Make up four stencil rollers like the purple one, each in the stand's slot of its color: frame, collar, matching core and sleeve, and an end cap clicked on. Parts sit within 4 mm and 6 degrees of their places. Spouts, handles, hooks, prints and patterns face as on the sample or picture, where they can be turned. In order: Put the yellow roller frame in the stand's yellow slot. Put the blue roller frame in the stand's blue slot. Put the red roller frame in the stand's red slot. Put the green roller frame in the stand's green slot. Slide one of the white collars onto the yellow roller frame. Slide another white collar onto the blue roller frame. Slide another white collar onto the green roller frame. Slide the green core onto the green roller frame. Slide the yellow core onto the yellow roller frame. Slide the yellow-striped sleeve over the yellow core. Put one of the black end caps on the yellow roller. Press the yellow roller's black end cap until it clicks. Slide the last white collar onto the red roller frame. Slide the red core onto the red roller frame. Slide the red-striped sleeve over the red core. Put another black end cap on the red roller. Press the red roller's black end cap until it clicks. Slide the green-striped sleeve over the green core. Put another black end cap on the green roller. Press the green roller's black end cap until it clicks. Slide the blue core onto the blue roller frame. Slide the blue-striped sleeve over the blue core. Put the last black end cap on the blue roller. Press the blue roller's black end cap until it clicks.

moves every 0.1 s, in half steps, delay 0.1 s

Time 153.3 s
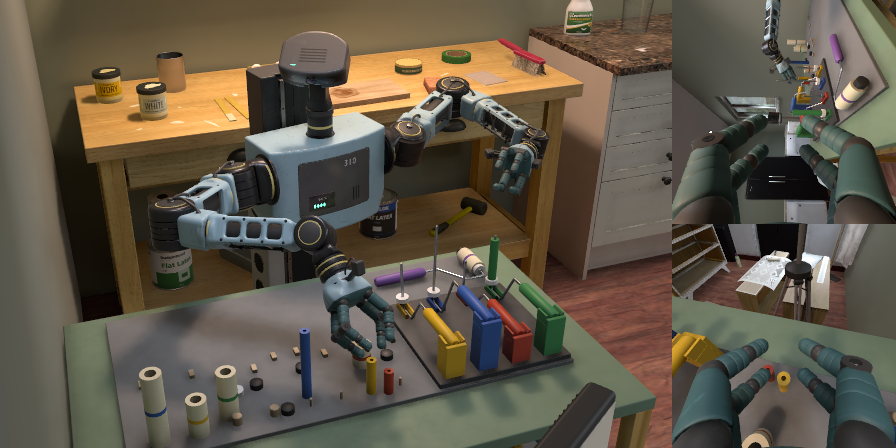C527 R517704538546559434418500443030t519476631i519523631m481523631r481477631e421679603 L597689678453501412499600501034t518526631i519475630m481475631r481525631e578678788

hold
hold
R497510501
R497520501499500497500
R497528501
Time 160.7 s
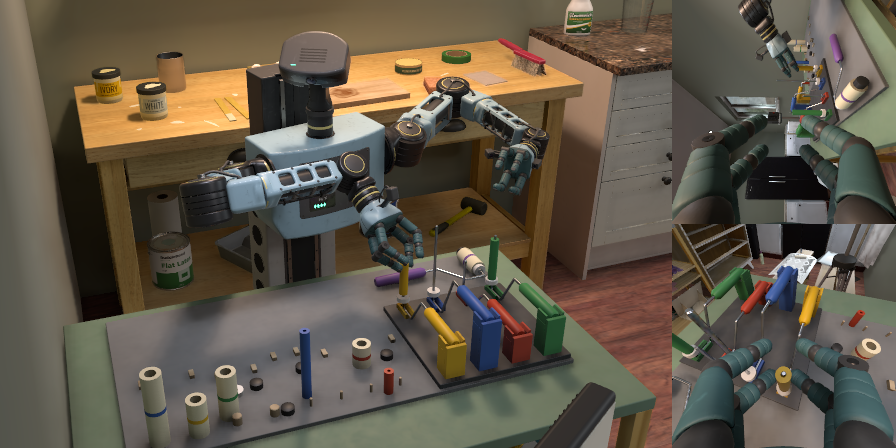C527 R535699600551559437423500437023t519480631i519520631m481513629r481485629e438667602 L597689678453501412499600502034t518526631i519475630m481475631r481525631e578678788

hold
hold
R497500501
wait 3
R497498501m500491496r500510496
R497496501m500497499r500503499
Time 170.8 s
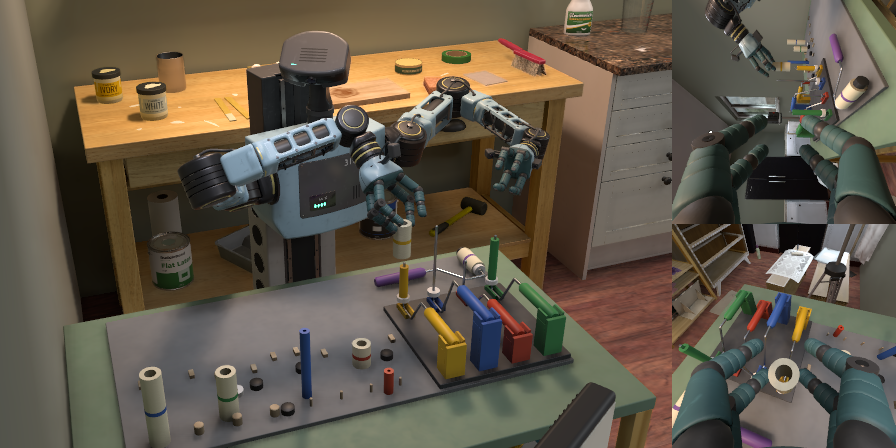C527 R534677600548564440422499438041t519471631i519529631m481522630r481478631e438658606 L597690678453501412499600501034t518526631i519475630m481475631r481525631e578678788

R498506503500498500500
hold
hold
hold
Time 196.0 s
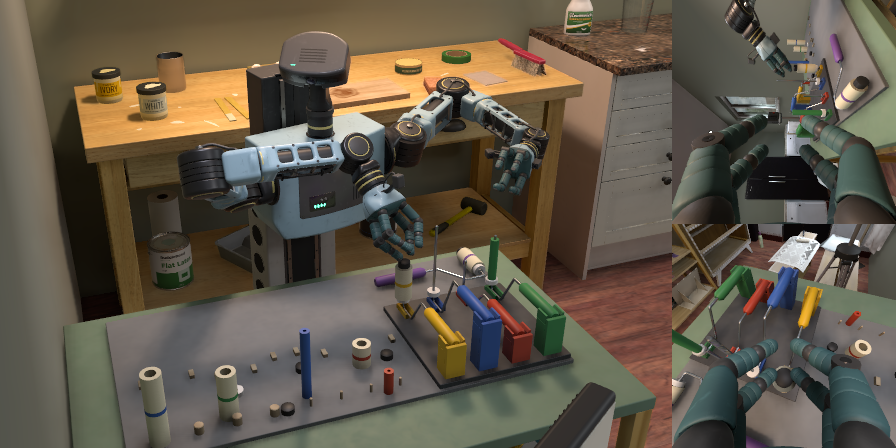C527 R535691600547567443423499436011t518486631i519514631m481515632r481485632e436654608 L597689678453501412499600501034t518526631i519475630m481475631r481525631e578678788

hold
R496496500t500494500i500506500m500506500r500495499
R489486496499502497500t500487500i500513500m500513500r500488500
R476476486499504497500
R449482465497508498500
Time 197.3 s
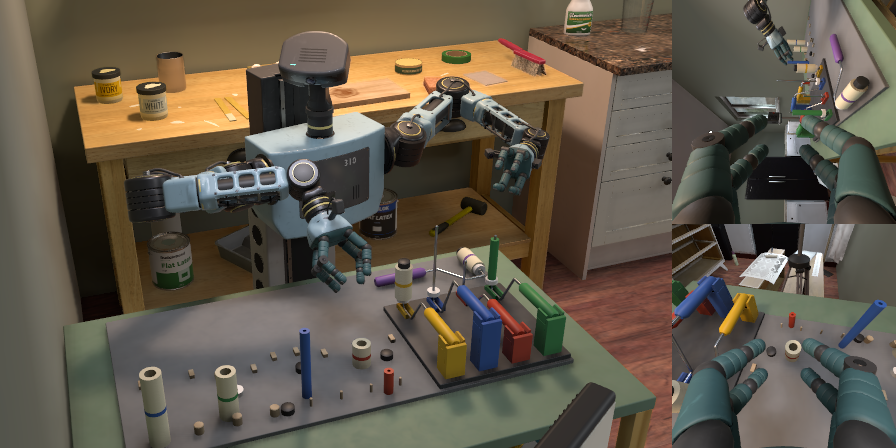C527 R505695576541559430414499449037t518473631i519527631m481527631r481473631e408669611 L597689678453501412499600501034t518526631i519475630m481475631r481525631e578678788

R389538417490520497500
R391538418490520497500
R389538417490518497500
R388536419489518496500
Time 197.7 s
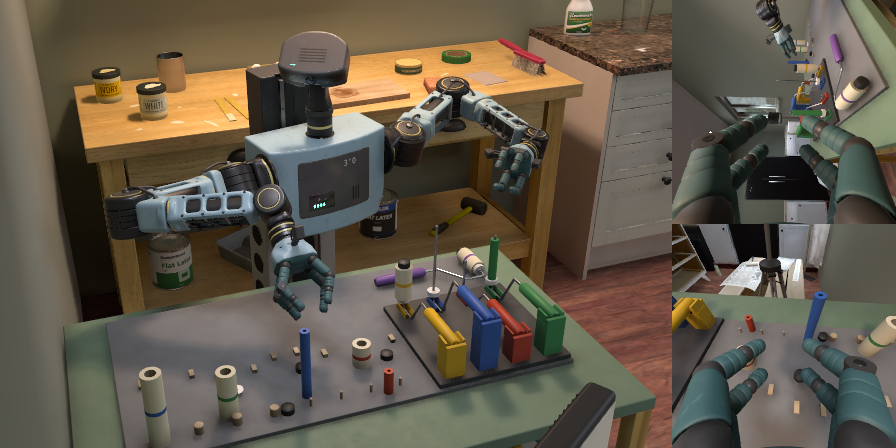C527 R487702562534554424409499459037t518473631i519527631m481527631r481473631e395681618 L597689678453501412499600502034t518526631i519475630m481475631r481525631e578678788

R390536420489518496500
R391536421490518497500
R396540424491518495500
R407546430493516496500e478530536
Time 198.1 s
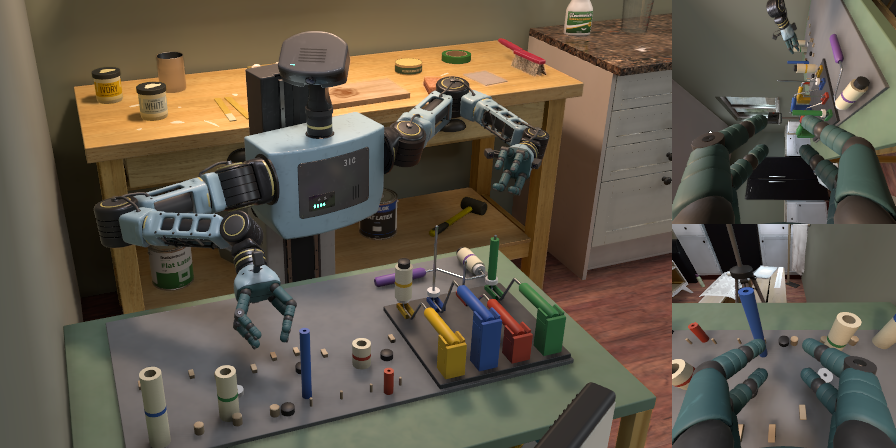C527 R469708548528549418405500468037t518473631i519527631m481527631r481473631e387690627 L597689678453501412499600502034t518526631i519475630m481475631r481525631e578678788

R421550441492514498500e486528527
R445550460e492522516
R468546479e493510512
R486534492498502499500
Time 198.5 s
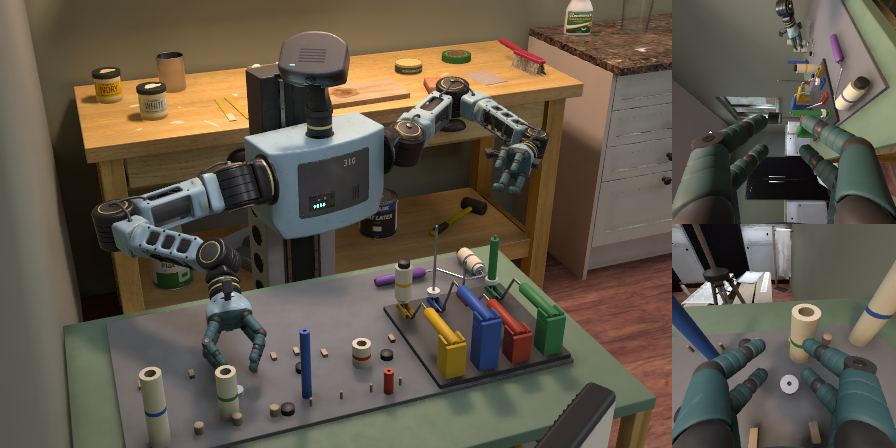C527 R457716538523546414403500474037t518473631i519527631m481527631r481473631e384694632 L597689678453501412499600502034t518526631i519475630m481475631r481525631e578678788

hold
hold
R499500502
hold
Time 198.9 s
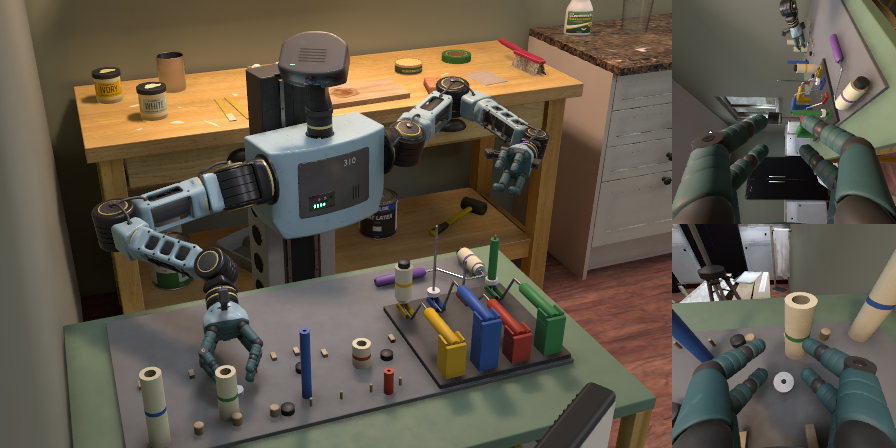C527 R455719538523545414403500475037t518473631i519527631m481527631r481473631e383695633 L597689678453501412499600502034t518526631i519475630m481475631r481525631e578678788

hold
hold
hold
R501498503
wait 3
R501510503
R501522503
R501528503
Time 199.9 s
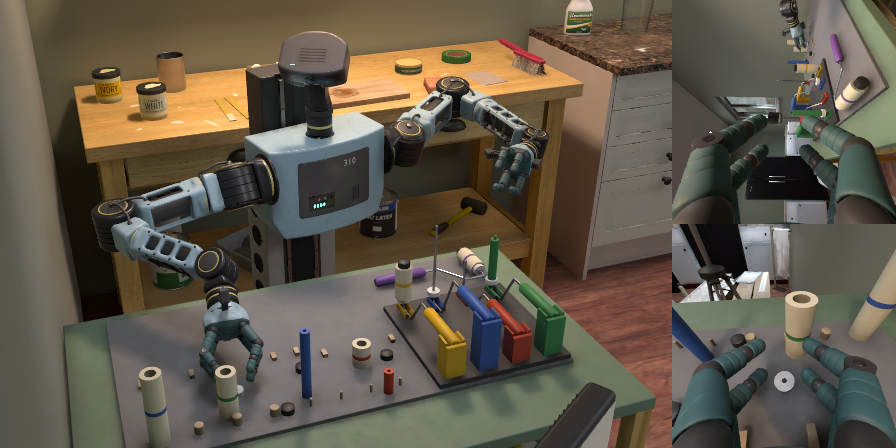C527 R456720538523545414403500475037t518473631i519527631m481527631r481473631e383695633 L597689678453501412499600502034t518526631i519475630m481475631r481525631e578678788

R499528502
hold
R499510502
hold
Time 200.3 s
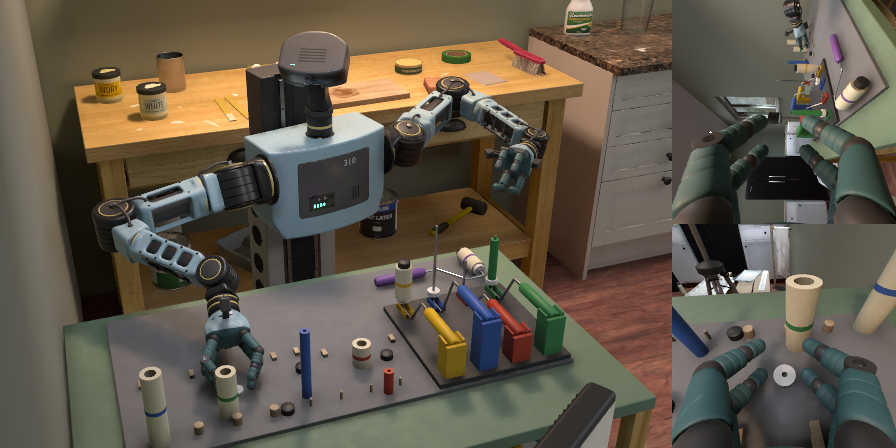C527 R456724538523545414403500475037t518473631i519527631m481527631r481473631e383695633 L597689678453501412499600502034t518526631i519475630m481475631r481525631e578678788

hold
hold
Rt500503500i500497500m500491500r500508500
Rm500494502r500506502
Rm500494501r500506501
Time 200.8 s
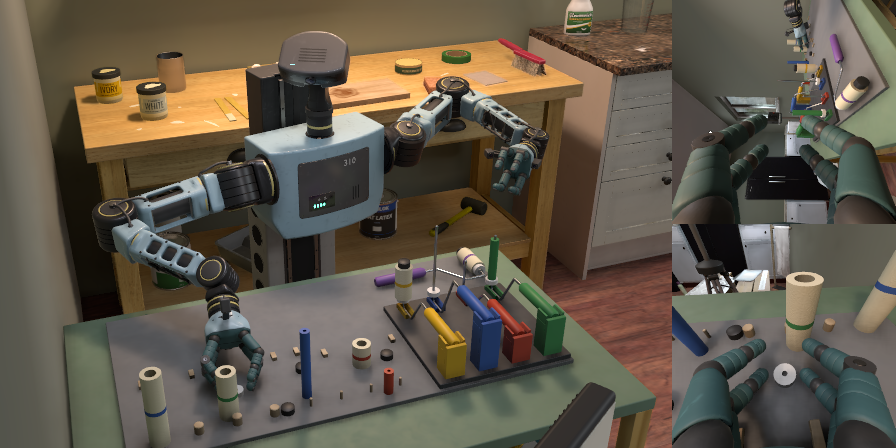C527 R456724538523545414403500475035t518475631i519526631m481523631r481476631e383695633 L597689678453501412499600502034t518526631i519475630m481475631r481525631e578678788

Rm500493500r500508500
Rm500491499r500509499
Rm500491499r500509499
Rm500491499r500510499
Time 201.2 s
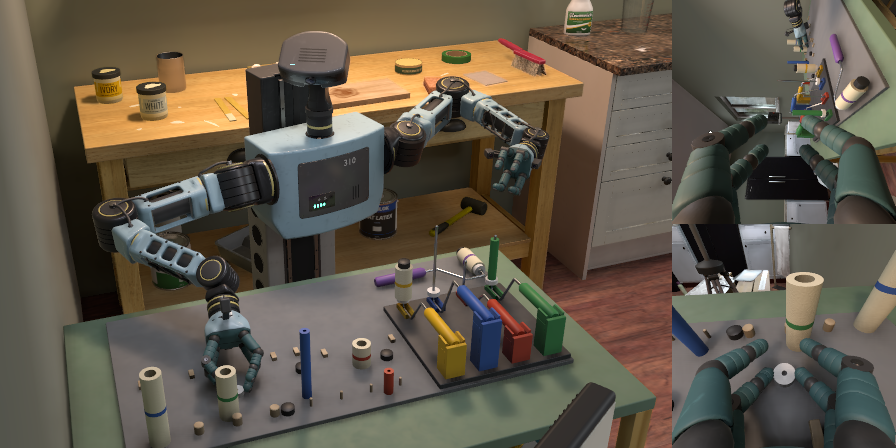C527 R456724538523545414403500475032t518476631i519524631m481519633r481481633e383695633 L597689678453501412499600502034t518526631i519475630m481475631r481525631e578678788

Rm500490499
Rm500490498r500510498
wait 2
R502482504
R509462508
R532440521
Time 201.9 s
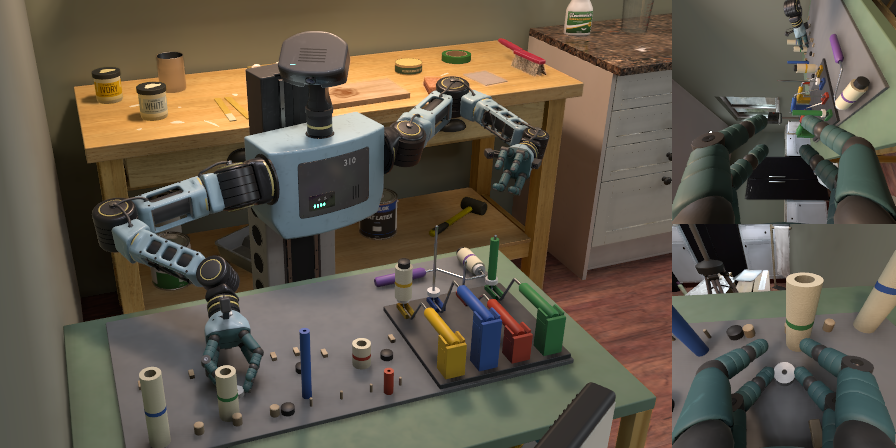C527 R456724538523545414403500475032t518476631i519524631m481519634r481481634e383695633 L597689678453501412499600502034t518526631i519475630m481475631r481525631e578678788

R556430538499498502500
R581428556499496502500
R594430566
R602436571500496500500
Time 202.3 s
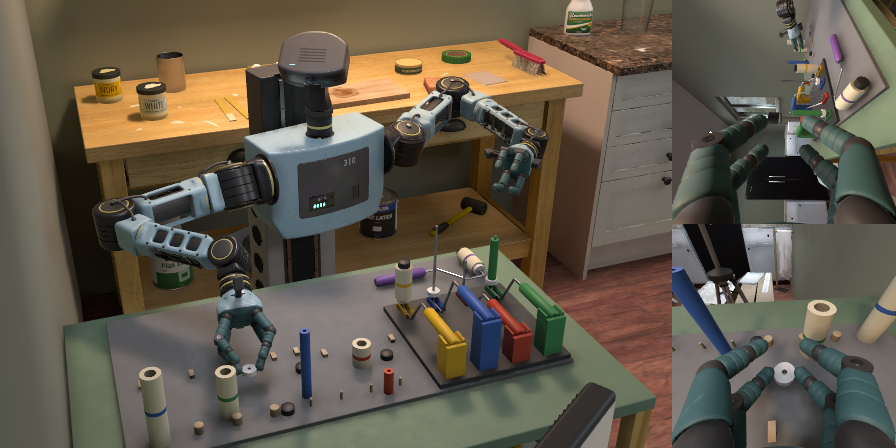C527 R464714543523545414403500474032t518476631i519524631m481519634r481481634e385692630 L597689678453501412499600502034t518526631i519475630m481475631r481525631e578678788

R603438573500496500500
R605440574500494500500e559440440
R605440574500494500500e570428442
R606440573500494500500e580420445
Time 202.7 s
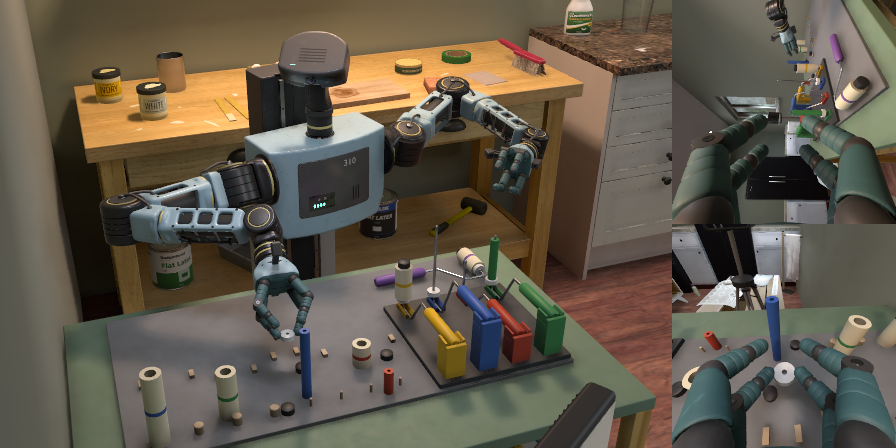C527 R481703555525545414404500472032t518476631i519524631m481519634r481481634e393684620 L597689678453501412499600502034t518526631i519475630m481475631r481525631e578678788

R606440573500494500500e588418450
R605440574e596418457
R605440574500494500500e604420467
R605440574e606424475
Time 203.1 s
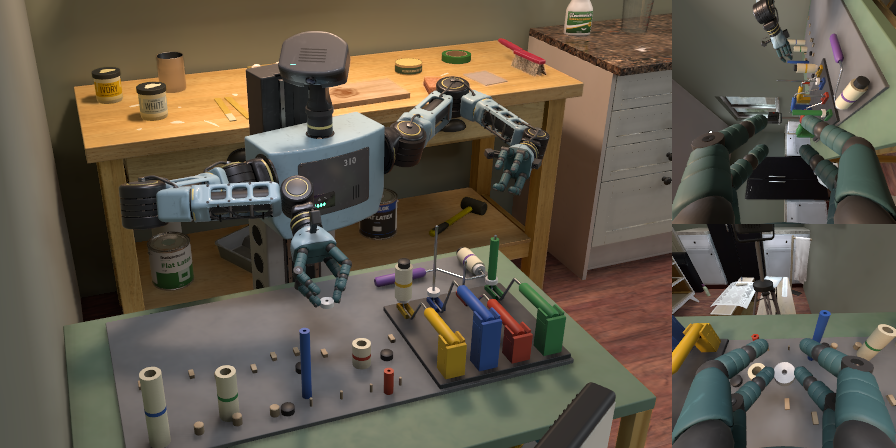C527 R498693567527545415405499469032t518476631i519524631m481519634r481481634e407671611 L597689678453501412499600502034t518526631i519475630m481475631r481525631e578678788

R605440574500494500500e610426487
R605440574500494500500
R605440574500494500500
R605442574501494498500
